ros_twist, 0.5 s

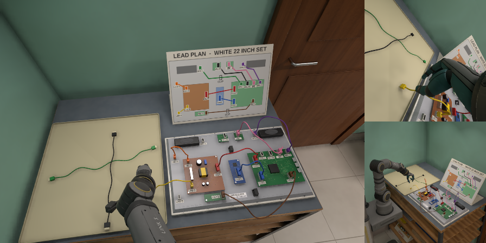R 411 114 942, 0 -7 -100, 100 -4 1, 12, tips 13 22 104, 13 57 106, 6 37 62. Base. Camera 159 35 1601, 58 -7 -81, -13 -99 0

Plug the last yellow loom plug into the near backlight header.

twist: {linear: {x: 0.002, y: -0.003, z: -0.069}, angular: {x: -0.03, y: 0.01, z: -0.02}}
gripper: {position: 0.012}
thumb: {thumb_x: 0.000, thumb_y: 0.000, thumb_z: 0.000}
index: {index_x: 0.000, index_y: 0.000, index_z: 0.000}
middle: {middle_x: 0.000, middle_y: 0.000, middle_z: 0.000}
cmd_vel: {linear: {x: 0.000, y: 0.000}, angular: {z: 0.000}}
